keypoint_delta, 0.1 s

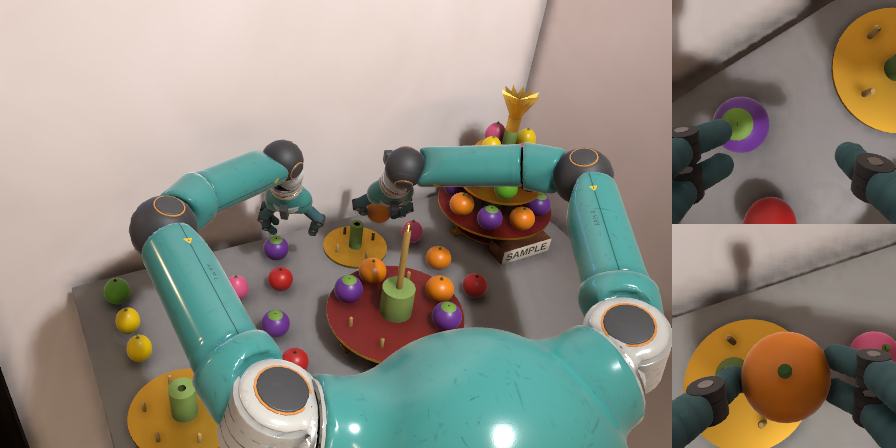R 139 858 1164, -9 82 56, 99 0 16, 46, tips 0 -32 145, 12 31 147, -12 31 146. L -39 866 1103, 7 92 38, 98 -1 -18, 62, tips 0 40 146, 12 -39 147, -12 -39 147. Base. Camera 967, 3 61 79, 100 -6 0

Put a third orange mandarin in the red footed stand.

R474482456516501502486501497t500511497i500491498m500491499 L470509519506500498497500502t500499500i500500500m500500500
